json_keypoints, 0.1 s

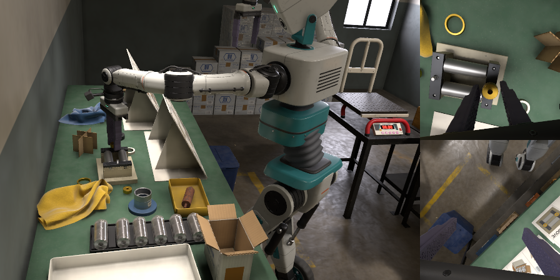R 421 -133 396, 0 0 -100, 0 100 0, 128. L 443 552 91, 0 0 -100, 98 -19 0, 40. Base. Camera -660 1343 769, 58 -70 -43, -74 -67 9
{"right": {"points": [420.8, -133.3, 516.4, 420.6, -207.2, 396.4, 420.8, -59.2, 396.5]}, "left": {"points": [443.8, 552.1, 210.6, 472.6, 546.7, 90.5, 414.2, 558.0, 90.7]}, "base": [0.0, 0.0, 0.000]}

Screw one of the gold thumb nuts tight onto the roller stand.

{"right": {"points": [420.5, -133.2, 516.6, 420.4, -207.1, 396.6, 420.6, -59.1, 396.7]}, "left": {"points": [442.9, 552.7, 210.6, 470.9, 561.8, 90.5, 414.2, 543.8, 90.7]}}
